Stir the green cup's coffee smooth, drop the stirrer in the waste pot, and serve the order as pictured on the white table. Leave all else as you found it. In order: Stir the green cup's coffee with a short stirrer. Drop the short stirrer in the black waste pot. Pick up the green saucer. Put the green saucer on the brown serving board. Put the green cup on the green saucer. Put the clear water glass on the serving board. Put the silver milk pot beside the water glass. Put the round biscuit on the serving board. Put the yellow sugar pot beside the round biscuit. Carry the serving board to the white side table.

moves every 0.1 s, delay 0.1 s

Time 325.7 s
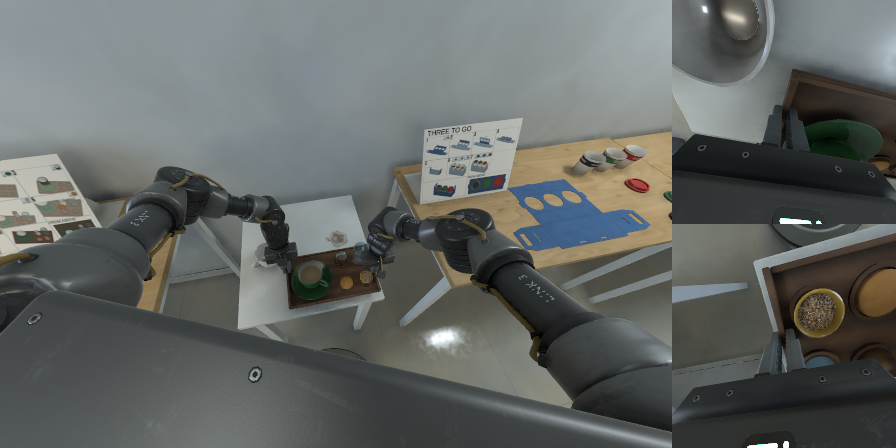C554 R535706343501600496402500480008e563596310 L451706342504597478598500520008e414591335 E511554

L500497499
hold
hold
L500497499
hold
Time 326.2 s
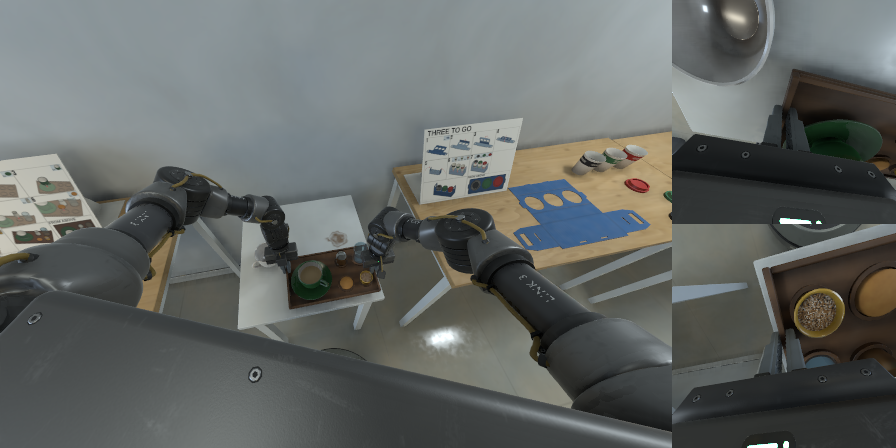C554 R535706343501600496402500480008e563596310 L451706342504598478598500520008e414591335 E511554

hold
R500501499 L500501499
R500506498 L500505499
R500512498 L500511499
R500515499 L500515500
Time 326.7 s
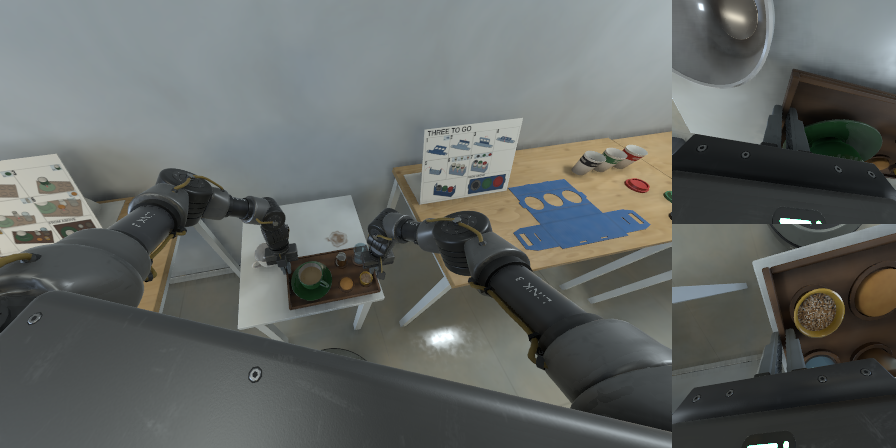C554 R535709343500600496402500480008e561598309 L451709342504597478598500520008e415593335 E511554

R500515499 L500514500
R500511499 L500511500
R500506500 L500505500
R500502499 L500502499
hold
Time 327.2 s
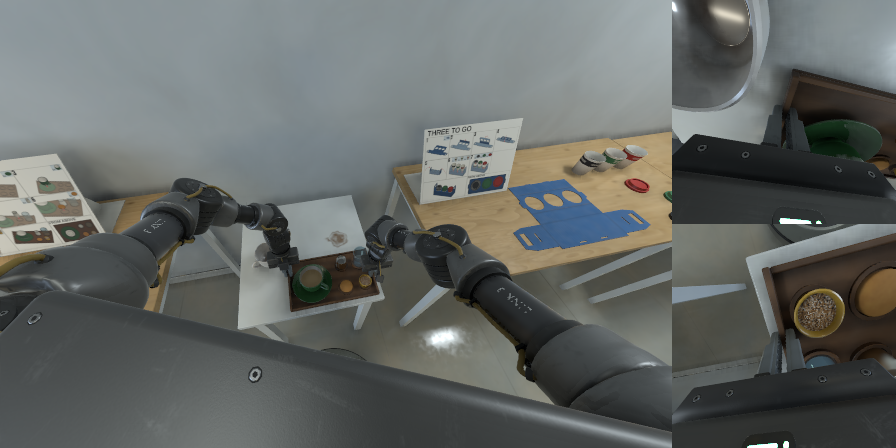C554 R535715343501600495402500480008e554603305 L451714342505597478598500520008e418597333 E511554

hold
R500501499501500500510 L500499500501500500510
R500499499 L500497500
hold
R500498501 L500497500
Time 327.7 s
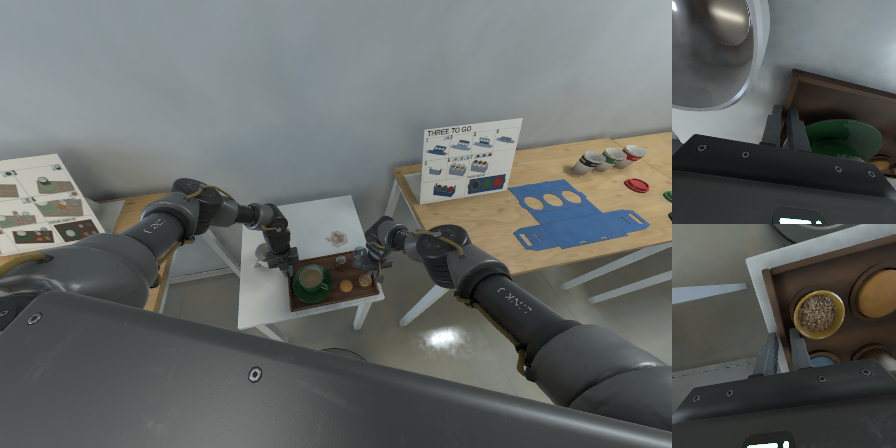C554 R535715343501600496402500480018e555603306 L451714343505597478598500520018e418597334 E511554

R500495500 L500495499
R500489500 L500490500
R501479500 L500482500
R502470498 L500475499
R506463491 L497470495
